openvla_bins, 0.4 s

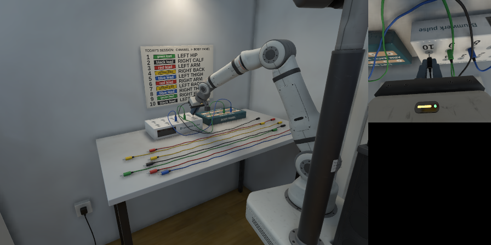R 57 -66 1162, -27 54 80, -89 19 -42, 12. Base. Camera 427, -4 -95 -32

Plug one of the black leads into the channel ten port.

128 135 131 128 128 128 0 128 128 128
